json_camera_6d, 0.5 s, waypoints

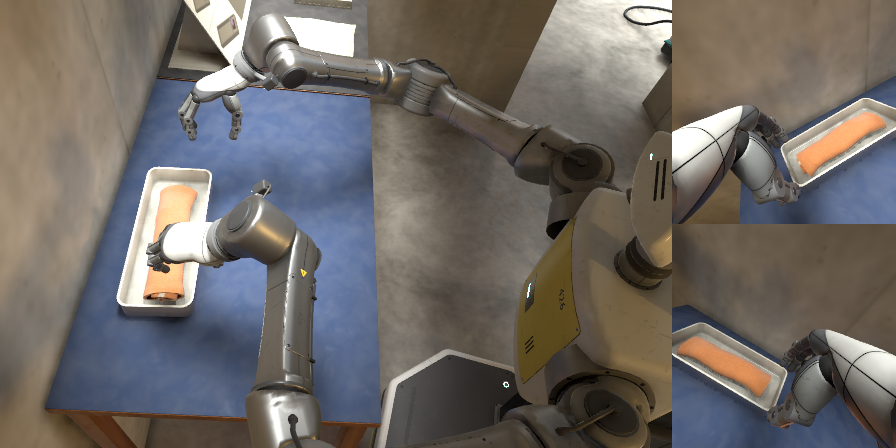R -254 -187 1082, -16 74 65, -98 -4 -20, 64, tips 12 11 134, 25 91 136, 7 91 135, -11 91 131. L -247 57 906, -17 39 90, 98 15 12, 64, tips 12 -11 134, 25 -91 136, 7 -91 135, -12 -92 131. Base. Camera 980, 10 -59 -80
{"right": {"position": [-0.254, -0.187, 1.082], "rotation": [0.120, 0.672, -0.730, -0.979, -0.042, -0.199], "gripper": 0.064, "thumb": [0.012, 0.011, 0.134], "index": [0.025, 0.091, 0.136], "middle": [0.007, 0.091, 0.135], "ring": [-0.011, 0.091, 0.131]}, "left": {"position": [-0.247, 0.057, 0.906], "rotation": [0.087, -0.907, 0.413, 0.982, 0.148, 0.120], "gripper": 0.064, "thumb": [0.012, -0.011, 0.134], "index": [0.025, -0.091, 0.136], "middle": [0.007, -0.091, 0.135], "ring": [-0.012, -0.092, 0.131]}, "base": [0.000, 0.000, 0.000]}

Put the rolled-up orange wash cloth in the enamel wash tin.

{"done": true}
